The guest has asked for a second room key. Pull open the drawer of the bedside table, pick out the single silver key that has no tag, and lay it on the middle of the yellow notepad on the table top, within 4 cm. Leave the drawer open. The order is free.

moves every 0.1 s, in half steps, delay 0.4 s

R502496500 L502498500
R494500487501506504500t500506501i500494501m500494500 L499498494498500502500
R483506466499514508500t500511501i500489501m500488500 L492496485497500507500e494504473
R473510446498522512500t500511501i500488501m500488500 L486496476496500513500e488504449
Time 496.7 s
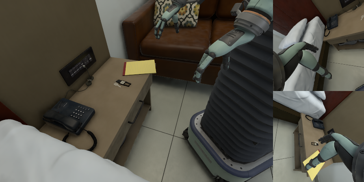C544 R527571413500600500407500462081t513490603i518589604m503590605e601516473 L545567333500600500593500538080t513510603i518411604m503411605e632545312

R465512433499528516500t500512500i500489500m500488500 L483498468494500515500e489502443
R462514427499532518500t500511500i500489500m500488500 L478498463495500517500e492500447
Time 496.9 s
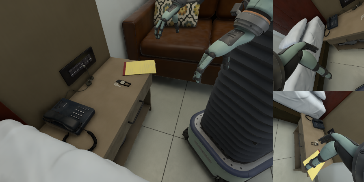C544 R527571413500600500407500463081t513490603i518589604m503590605e601516473 L545567333500600500593500538080t513510603i518411604m503411605e632545313

R462514425499532518500t500512500i500489500m500488500 L476498461493500517500e492500451
R462514425499532520500t500513500i500489500m500488500 L478498463493500519500
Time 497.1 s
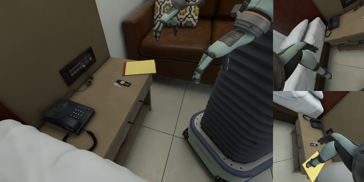C544 R525572408496600500405496469072t513497605i518581606m503582605e601521468 L543566331496600498592504538080t513510603i518411604m503411605e631546310

R460514427499532520500t500504500i500499500m500499500e480540400 L478498463493500519500
R462514427499530518500t501514498i500492499m500496499e458526424 L478498465493500517500
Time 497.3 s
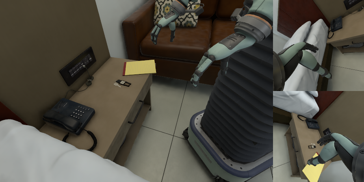C544 R520574400490599500403490480060t513503605i518575606m503576605e602531458 L541567327491599496592510538080t513510603i518411604m503411605e630546304

R462514429499530518500t500501500i500496500m500496500e449518431 L481498471494500515500
R468512438499526516500t500503500i500495500m500495500e450512441 L486498478496500513500
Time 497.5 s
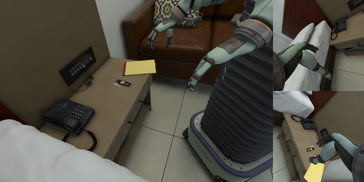C544 R515576392483599501402483492046t513510605i518568606m503568605e603538445 L538567323484598493591518537080t513510603i518411604m503411605e629546298

R476508451500520512500t500502500i500497500m500499500e457506456 L491498483496500511500
R487502472499512508500t501515497i500490498m500496499e472502474 L494496491
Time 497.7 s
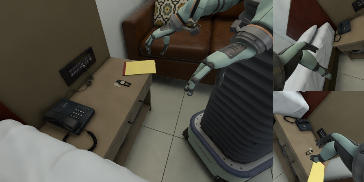C544 R511578384477597503403476504039t513514605i518565606m503565605e601543433 L535567319477597491590525537080t513510603i518411604m503411605e628546293

R496498490t500499500i500499500m500499500 L499496496
Rt500497500i500502500
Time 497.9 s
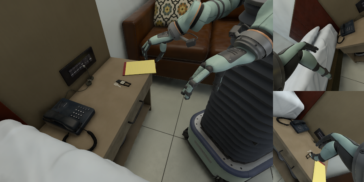C544 R506580377471595506406470515030t513519604i518561605m503562605e595545426 L533567315472595489588530536080t513510603i518411604m503411605e628545289

hold
hold
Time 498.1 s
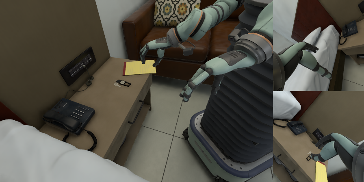C544 R503581372467594508408466521029t513519604i518560605m503562605e590546420 L531567314469594487587534536080t513510603i518411604m503411605e628544287

hold
hold
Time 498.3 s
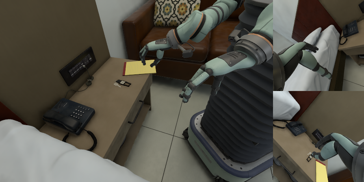C544 R503581371467594508409466522021t513524603i518556605m503560605e589546419 L531567313469594487587534536080t513510603i518411604m503411605e628544287

R502496502 L502496500
hold
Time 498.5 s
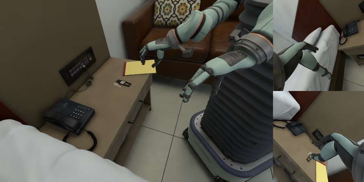C544 R503581372467594508409466522028t513519604i518560605m503560605e589546419 L531567314469594487587534536080t513510603i518411604m503411605e628544287

L502496502
R502496500
hold
R502498500 L502498500
R502506500e498508500 L502506500e500510498
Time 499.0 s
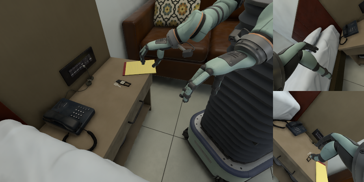C544 R503581372467594508409466522029t513519604i518560605m503560605e589546419 L531566313469594487587534536080t513510603i518411604m503411605e628544287

R502520502e498522500 L502520500e500524498
R502532502e500536500 L502532500e498538500
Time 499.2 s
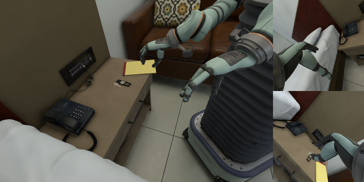C544 R503581372467594508409466522029t513519604i518560605m503560605e589546419 L531566314469594487587534536080t513510603i518411604m503411605e628544287

R500542500500500498500e498544498 L500542500e498546500
R500550500e498546498 L500552500500500500500e498548500
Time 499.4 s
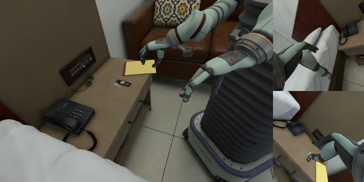C544 R503581372467594508409466522029t513519604i518560605m503560605e589546419 L531567314469594487587534536080t513510603i518411604m503411605e628544287

R502548502e498546500 L502550502e498548498
R504540501e498546500 L504540501500500500500e498548498
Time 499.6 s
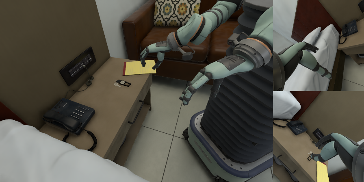C544 R504584372467594508409466522029t513519604i518560605m503560605e589548420 L532570314469594487587534536080t513510603i518411604m503411605e628547287

R502538500e498546500 L502536500e498548500
R502538500502500500500e498546498 L500536500e496548501
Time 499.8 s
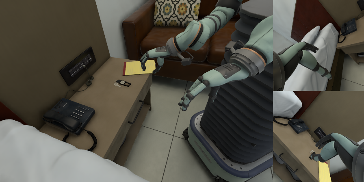C544 R504590372468594508408467522029t513519604i518560605m503560605e589553420 L532576314469594487587534536080t513510603i518411604m503411605e628551287

R502538500e498546498 L502538500e496548501
R500538500e498546500 L502538500e498550498
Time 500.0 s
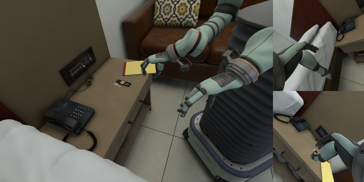C544 R504596372468594508408467522029t513519604i518560605m503560605e589558420 L532582314469594488587533536080t513510603i518411604m503411605e628557286

R500536500e498546500 L502538500500500500500e496550501
R502534500e500546500 L502536502e496550501
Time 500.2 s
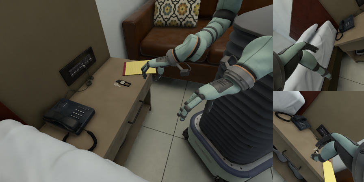C544 R504599372468594508408467522029t513519604i518560605m503560605e589563420 L532585314469594488587533536080t513510603i518411604m503411605e627562286

R502536500e500546500 L500534502e496550501
R500536500e498546500 L500536500e496550501
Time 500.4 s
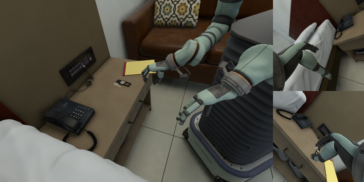C544 R504605372468594509408467522029t513519604i518560605m503560605e589568420 L532591314469594487587533536080t513510603i518411604m503411605e627568286

R500532500e498546500 L502534500e496550501
R500530500498500502500e498546500 L502530500e496552501
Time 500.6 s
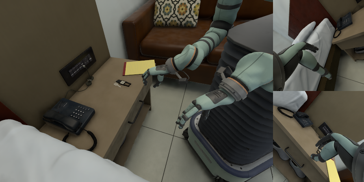C544 R504609372468594509408467522029t513519604i518560605m503560605e589573420 L532595314470594488587533536080t513510603i518411604m503411605e627573286

R500522500e498548500 L500522500498500502500e492552501
R500510500500500502500e498536500 L500510500e492540501
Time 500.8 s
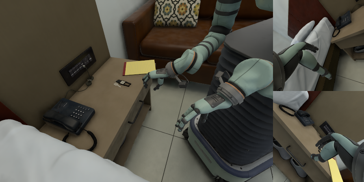C544 R504614372468594509408467522029t513519604i518560605m503560605e589578420 L532600314469594488587533536080t513510603i518411604m503411605e627579286

R500498500500500502500 L500498500e496518501
hold
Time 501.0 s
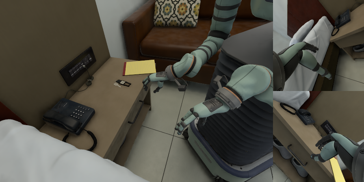C544 R504618372468594509408467522029t513519604i518560605m503560605e589583420 L532604314470594488587533536080t513510603i518411604m503411605e626584286

hold
hold
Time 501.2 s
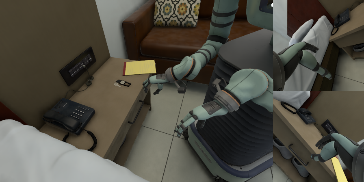C544 R504620372468594508408467522029t513519604i518560605m503560605e589588420 L532606314469594487587534536080t513510603i518411604m503411605e626590287

L500502500500500500500
R500504500 L500504500
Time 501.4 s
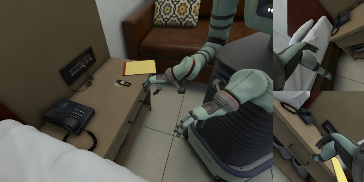C544 R503620372467594508409466522029t513519604i518560605m503560605e589591420 L531605314469594487587534536080t513510603i518411604m503411605e625593287

R502516500e475514520 L502516500e500516500
R504532501e461534533 L504534501502500498500e500538500
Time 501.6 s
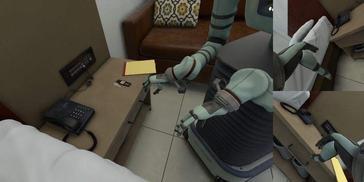C544 R504620372467594508409466522029t513519604i518560605m503560605e589590420 L532605314468594487587534536080t513510603i518411604m503411605e625592287

R502548502502500498500e473548520 L502548502e493554493
R500554500e488552504 L500554500e482556478
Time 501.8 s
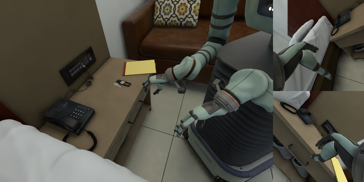C544 R503620372467594508409466522029t513519604i518560605m503560605e589590420 L531606314468594487587534536080t513510603i518411604m503411605e625592287

R502550500e498550500 L502550500e480554475
R504540499e498550500 L502540500e484554486
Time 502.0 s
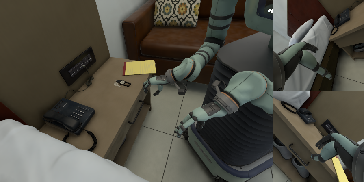C544 R504621372467594508409466522029t513519604i518560605m503560605e587591422 L532607314468594487587534536080t513510603i518411604m503411605e626593287

R502534500e498550500 L502534500e489554498
R500532500e498550498 L500530500e492556501
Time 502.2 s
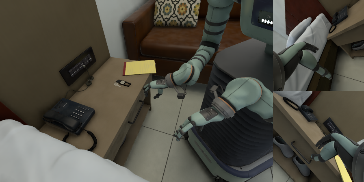C544 R504629372468594509408467522029t513519604i518560605m503560605e583596424 L532615314470594488587533536080t513510603i518411604m503411605e625599286

R498524500e496550499 L500524500e491556506
R498508500498500502500e496542499 L500508500498500502500e489546508
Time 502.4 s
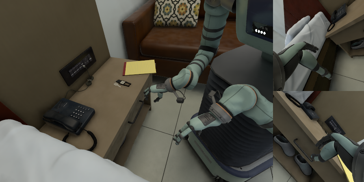C544 R504635372468594509408467522029t513519604i518560605m503560605e583602424 L532621314470594488587533536080t513510603i518411604m503411605e623605283

R498496498 L500496500
hold
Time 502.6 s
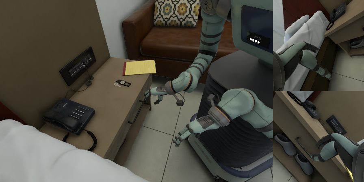C544 R504639372468594509408467522029t513519604i518560605m503560605e583607425 L532625314470594488587533536080t513510603i518411604m503411605e622611283

R502498502500500502500 L502498502
L502502500500500500500
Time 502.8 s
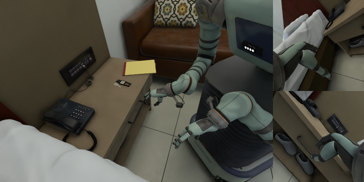C544 R504641372468594509408467522029t513519604i518560605m503560605e583613424 L532627314470594488587533536080t513510603i518411604m503411605e621617283

R502500500
R491508493500498502500 L495498493
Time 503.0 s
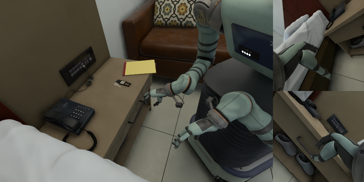C544 R503640372467594508409466522029t513519604i518560605m503560605e583616424 L531626313469594487587534536080t513510603i518411604m503411605e620620284

R470524487504496510500 L481492481
R451540481504494515500 L471488470
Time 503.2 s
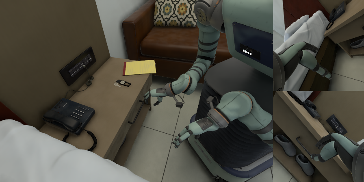C544 R503640372466594508409465522029t513519604i518560605m503560605e583615424 L532626314468594487587534536080t513510603i518411604m503411605e620620284

R437552475505490519500e431512499 L468486467
R436556478505490519500e429510497 L468486467
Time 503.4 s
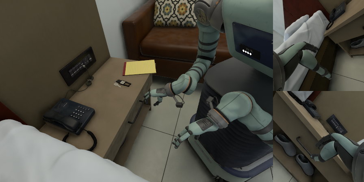C544 R503641372466594508409465522029t513519604i518560605m503560605e583615424 L531626313468594487587534536080t513510603i518411604m503411605e620620284

R445552484502494514500e442506493 L469486468
R458546492501496508500 L471486468
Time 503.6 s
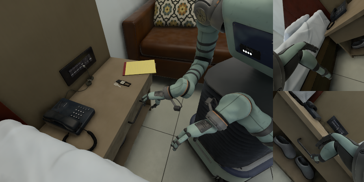C544 R499644370462592509410461520029t513519604i518560605m503560605e580616424 L529625311469594487587534536080t513510603i518411604m503411605e619620283

R470538501 L473486470
R480530503 L480490479
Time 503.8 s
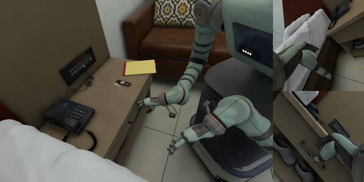C544 R491650366454589509413454516029t513519604i518560605m503560605e573617423 L525624306469594487587534536080t513510603i518411604m503411605e617620282

R485526504 L493494491
R490518502
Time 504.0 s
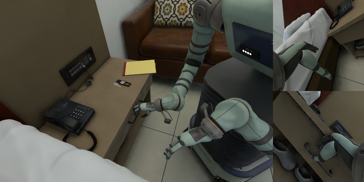C544 R485656365450586508415449514029t513519604i518560605m503560605e567618422 L522623303469594487587534536080t513510603i518411604m503411605e614620280

hold
Rm500505501
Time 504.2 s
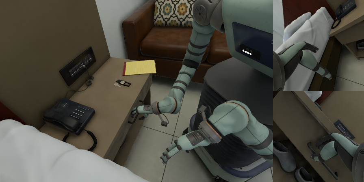C544 R482660365450586509415449513029t513519604i518560605m503560605e563618421 L519622299469594487587534536080t513510603i518411604m503411605e612620279

Rm500506501
Rt500504500i500496500m500498501
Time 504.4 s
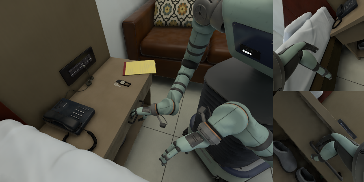C544 R481663365449586508415449513027t513519604i518560605m504556604e562618420 L519621299469594487587534536080t513510603i518411604m503411605e611620278

hold
Ri500496500
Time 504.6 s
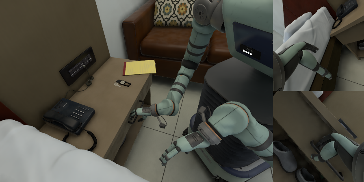C544 R481663364449586508415449513027t513519604i518560605m504556604e561618420 L519621299468594487587534536080t513510603i518411604m503411605e611620278

Rt500503501i500496500m500497501
Rt500503500i500496500m500497500
R500498502t500503500i500496500m500496500
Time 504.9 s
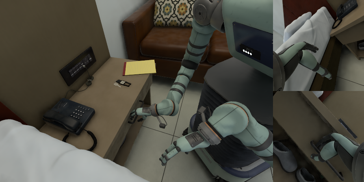C544 R481664365449586508415449513024t513520604i518558605m504555604e561618420 L519621299468594487587534536080t513510603i518411604m503411605e611620278

Rt499505500i500495500m500495500
Ri500495500
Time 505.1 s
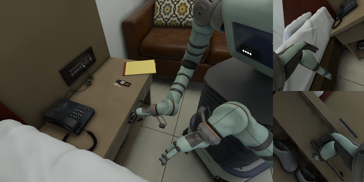C544 R481664365450586508415449513020t513522604i518556605m504553605e561618420 L519621299469594487587534536080t513510603i518411604m503411605e611620278

Rt500504500i500495500m500496500
Rt500504500i500495500m500495500
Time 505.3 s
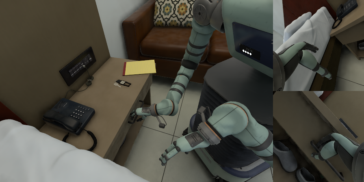C544 R480664365450586508415449513016t513524604i518554605m504551605e561618420 L519621299468594487587534536080t513510603i518411604m503411605e611620278

Rt500505500
Ri500500499m500496500
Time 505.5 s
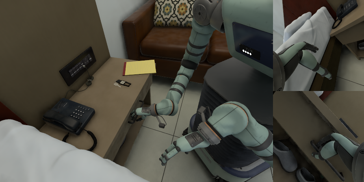C544 R480664365450586508415449513011t513526604i518551605m504548605e561618420 L519621299468594487587534536080t513510603i518411604m503411605e611620278

Rt500505500i500500499
Rt500501499i500497499m500500499
